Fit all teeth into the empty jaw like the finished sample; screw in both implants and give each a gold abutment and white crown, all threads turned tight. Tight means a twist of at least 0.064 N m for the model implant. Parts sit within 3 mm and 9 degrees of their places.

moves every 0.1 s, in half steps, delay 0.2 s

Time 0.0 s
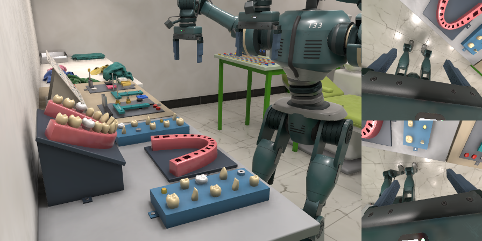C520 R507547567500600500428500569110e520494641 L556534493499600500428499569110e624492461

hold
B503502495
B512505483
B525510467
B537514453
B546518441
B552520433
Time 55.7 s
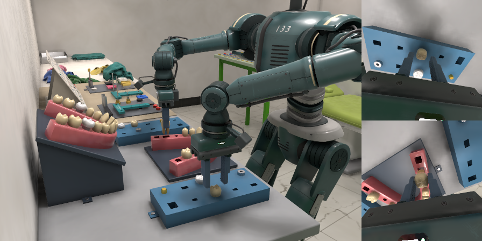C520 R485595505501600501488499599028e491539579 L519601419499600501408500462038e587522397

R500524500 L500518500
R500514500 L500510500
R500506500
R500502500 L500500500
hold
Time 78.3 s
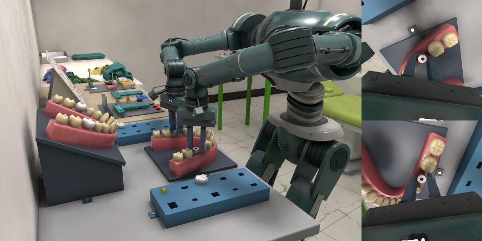C520 R494599506500600500432500573024e491539581 L510599469499600500402499522024e557520415

R500500500498550500500 L500500500500550500500
R500500500498594500500 L500500500500594498500
R500500500498614500500 L502500500500614498500
R500500500498618500500 L502500500500620498500e498498502
R500500500498620500500 L502500500500620498500
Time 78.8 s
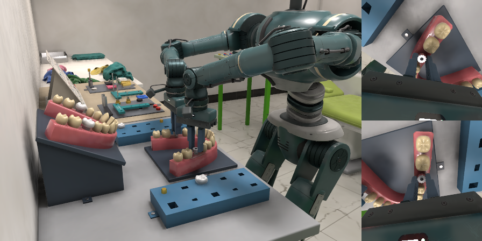C520 R494599506499600500483500598018e492541581 L509599469499600500429499571019e557521415

R500500500498612498500 L502500500500612498504
R500500500498570498500 L502500500500570498500
R500500500500526500500 L502500500500526500500
hold
hold
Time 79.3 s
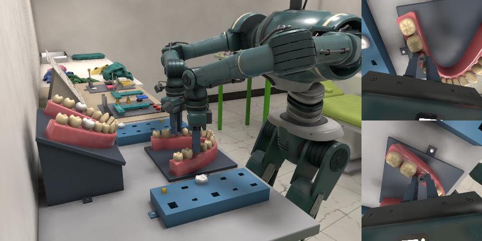C520 R494599506500600499555501584018e492544581 L509599469499600501498499600019e557521415

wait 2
R500500500500450500510 L502500502500450498510
R500500500500402500506 L502500500500402500504e496496504
R500500500502384502500 L502500500500382500500
R502500500502382502500 L500498500500380502500
R502500500502380500500 L498500500500380500500e498496502
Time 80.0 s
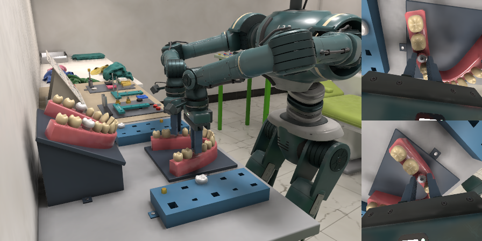C520 R494599506500600499512501599024e492542581 L510599469499600500454499589023e557520415

R500500500502388500500 L498500500500388500500
R498500500500430500500 L500500500500430500500
R500500500500474500500 L500500500500474500500
hold
hold
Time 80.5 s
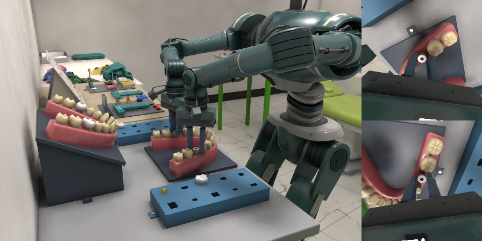C520 R494599506500600499433500574024e491540581 L510599469499600500403499522023e557520415

R500500500500550500488 L500500500500550500489
R500500500498598500500 L500500500500598500500
R500500500498616500500 L502500500500618500500
R500500500498618498500 L502500500500620500500e500498500
R500500500498620498500 L502500500500620498500
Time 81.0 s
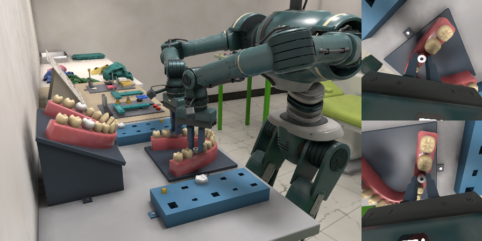C520 R494599506499600500472500596019e492541581 L509599469499600500422499563019e557521415

R500500500498612500504 L502500500500612498500
R500500500500572500500 L502500500500570498500
L502500500500526500500
hold
R500500500500500500500
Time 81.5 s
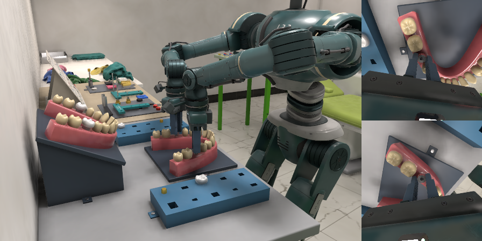C520 R494599506500600500555500584019e492544581 L510599469499600501497499600019e557521415

hold
hold
R500500500500452500510 L502500500500450498510
R500500500500402500505 L500500500500402500505e498496502
R500500500500382502500 L500500500500382500500
R500500500502380502500 L500498502500380502500
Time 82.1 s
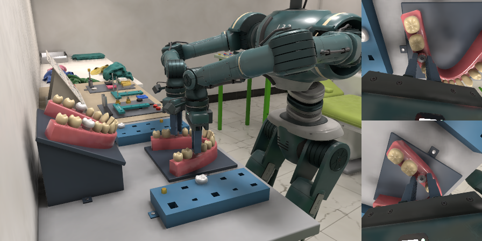C520 R494599506500600499523501597028e492543581 L510600469499600500464499593026e557521415

R500500500502380500500 L500498500500380502500e500492502
R500500500502388500500 L500500500500388500500
R500500502502430500500 L498500500500428500500
R500498500500474500500
L500500500500496500500
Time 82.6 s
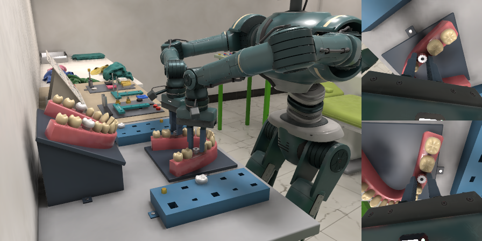C520 R494599506499600500434500575024e491540581 L510599470499600500403499524024e557520415

R500500500500500500500
R500500500500508500488 L500500500500508500489
R500500500500550500500 L500500500500550500500
R500500500498594500500 L502502500500594498500
R500500500498614500500 L502502500500616498500
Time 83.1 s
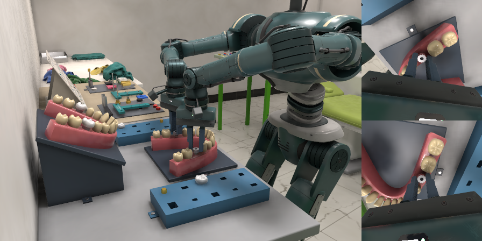C520 R494599506500600500444500583018e491541581 L509599470499600500407499536020e557520415

R500500500498618500500 L502502500500618498500e500496500
R500500500498620498500 L502502500500620500500
R500500500498612498500 L502502500500612498500
R500500500498570500500 L500502500500570498500
R500500500500526500500 L500500500500526498500
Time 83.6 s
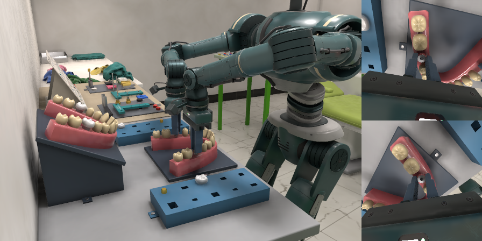C520 R494599506500600499545501589018e492544581 L510599469499600500486499599019e557520415

hold
L500500500500500500500
R500500500500492500510 L500500500500492500510
R500500500500450500506 L500500500500450500505
R500500500500406500500 L500500500500406502500
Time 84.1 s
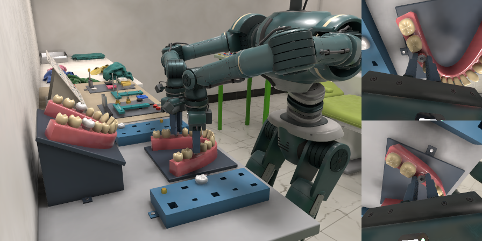C520 R494599506500600499553501585022e492544581 L510599469500600501496499600023e557521415

R500500500502386502500 L500500500498386502500
R502500500502382502500 L500500500500382502500e498494502
R502500500502380500500 L500500500500380502500
R500500500502390500500 L500500500500388500500
R500500500502428500500 L500500500500428500500
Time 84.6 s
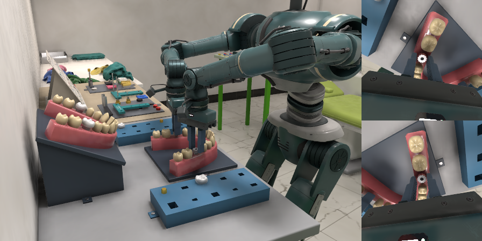C520 R494599506499600500459500591024e492541581 L510599469498600500414499551024e557520415

hold
R500500500500496500500 L500500500
L500500500500500500500
hold
R500500500500508500488 L500500500500508500488
R500500500498550500500 L500500500500550500500
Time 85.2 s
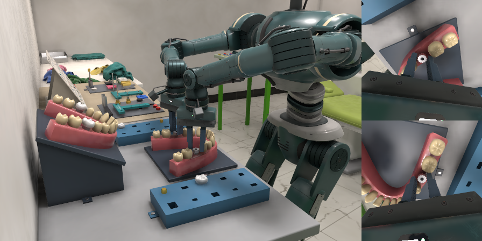C520 R494599506499600500432500573024e491540580 L510599469499600499402499522024e557520415

R500500500498594500500 L500500500500594498500e500498500
R500500500498614498500 L502502500500616498500
R500500500498620498500 L502502502500620498500
R500500500498620500500 L502502502500618498500
R500500500498612500504 L502502502500612498500e500498500
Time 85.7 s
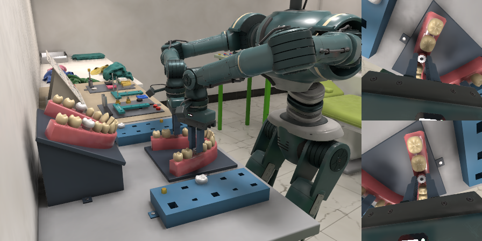C520 R494600506500600500505500600019e492542581 L509599469499600500447499585018e557521415

R500500500498570500500 L502500500500572498500
R500500500500526500500
hold
L502500502500500500500
hold
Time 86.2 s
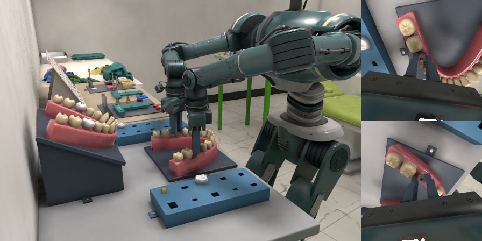C520 R494600506499600500555501584019e492544581 L509600469499600500498500600018e557521415

hold
L500500500
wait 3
R502500500500450500510 L502500500500450500510
R502500500500402500505 L502500502500402500506
R502500500502384500500 L502500502500382500500
R500500500502382500500 L500500500500382502500e498498502
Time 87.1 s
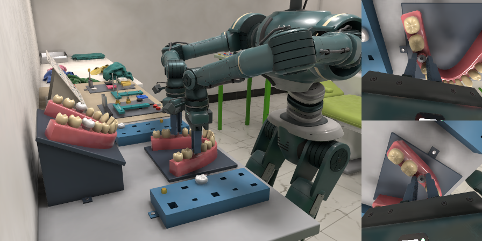C520 R494600506500600499523501597028e492543581 L510600469499600500463500593025e557521415

R500500500502380500500 L500500498500380502500
R500500502500388500500 L500500500500388502500
R500500500500428500500 L500500500500430500500
L500500500500474500500
R500500500
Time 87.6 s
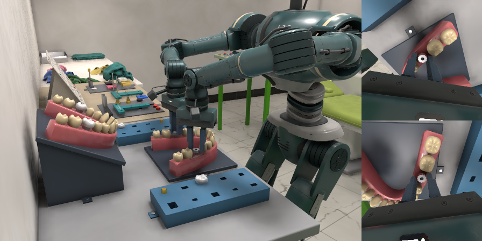C520 R494600506500600500433500575024e492540581 L510600469499600499403499524024e557521415

hold
R500500500500508500488 L500500500500508500488e498496502
R500500500500548500500 L500500500500548500500e498496502
R500500500500594500500 L500500500500594498500
R500502500498616500500 L502502500500616498500
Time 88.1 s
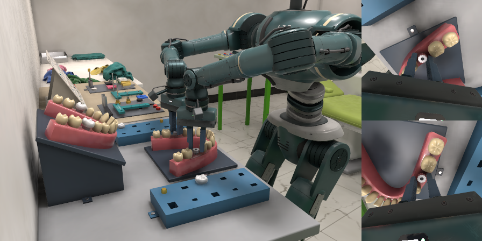C520 R494600506500600500443500582019e492540581 L509600469498600499406499535020e557520415

R500502500498618500500 L502502500500620498500
R500500500498620500500 L502502502500620498500e500500500
R500500500498612500500 L502502502500612498504
R500500500498572500500 L502500502500572498500
hold
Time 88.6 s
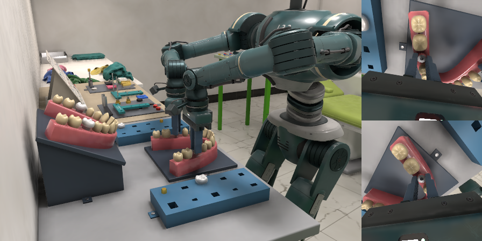C520 R494600506499600499545501589018e492544581 L509600469499600500486499599019e557521415

R500500500500504500500
hold
L502500502
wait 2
R500500500500450500510 L502500502500452500510
R500500500502402500506 L502500502500402500504e498498502
R500500502502384500500 L500500500500382500500
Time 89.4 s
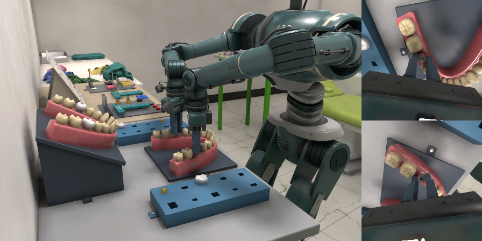C520 R494600506499600499552501586019e492544581 L510600469499600500494500600020e557521415

R500500500502382500500 L498500500500380500500
R500500500502380500500 L500500500500380502500e498496502
R500500500500388500500 L500500500500388502500
R500500500500430500500 L500500500500430500500
R500500500500474500500 L500500498500474500500
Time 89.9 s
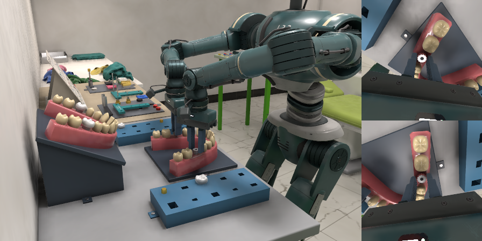C520 R494600506500600500449500586024e492540581 L510600470499600500409499542023e557520415

hold
L500500500500500500500
R500500500500508500488 L500500500500508500489
R500500500500548500500 L500500500500550500500
R500500500500594500500 L500500500500594500500
